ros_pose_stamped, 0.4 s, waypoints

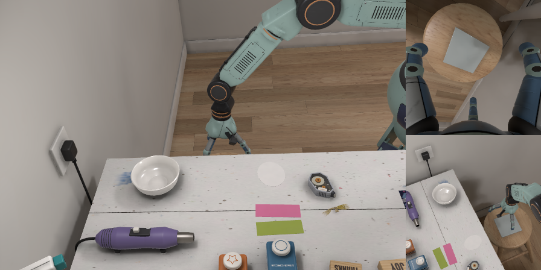R 421 -437 592, 11 -1 -99, 63 -77 8, 142, tips 0 -91 141, 79 45 141, -79 45 141. Camera 1051 315 1512, -46 -61 -65, -74 66 -9
pose: {position: {x: 0.4207, y: -0.4366, z: 0.5915}, orientation: {x: 0.939, y: 0.339, z: 0.053, w: 0.023}}
gripper: {position: 0.1421}
thumb: {thumb_x: 0.0000, thumb_y: -0.0907, thumb_z: 0.1409}
index: {index_x: 0.0790, index_y: 0.0449, index_z: 0.1413}
middle: {middle_x: -0.0792, middle_y: 0.0452, middle_z: 0.1412}

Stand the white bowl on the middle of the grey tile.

pose: {position: {x: 0.4608, y: -0.4206, z: 0.7367}, orientation: {x: 0.937, y: 0.292, z: 0.182, w: 0.058}}
gripper: {position: 0.1412}
thumb: {thumb_x: 0.0000, thumb_y: -0.0911, thumb_z: 0.1407}
index: {index_x: 0.0792, index_y: 0.0446, index_z: 0.1411}
middle: {middle_x: -0.0794, middle_y: 0.0452, middle_z: 0.1413}
